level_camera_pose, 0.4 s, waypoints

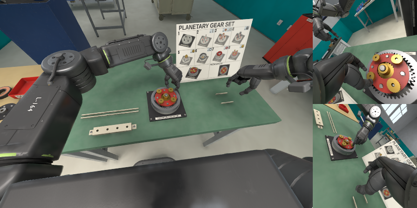R 302 302 266, 0 100 1, -67 -1 74, 25, tips 12 13 105, 12 66 106, 5 36 62, -9 33 55, -18 33 50. L 75 386 347, -1 100 1, -85 -1 52, 16, tips 13 -19 104, 13 -58 104, 5 -37 53, -8 -36 47, -18 -35 43. Base. Head -7 57. Camera 484, 0 84 54, 100 0 0
R575576316500600501433499574025t500500500i500500500m500500500r500500500l500500500 L519596337499600501415499552016t500500500i500500500m500500500r500500500l500500500 B500500500 E500500

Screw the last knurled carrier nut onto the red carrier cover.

R575576316500600501433499575025m500501500 L519595337500598518407494536018t499501500i500498501m500501508r500502504l501502506
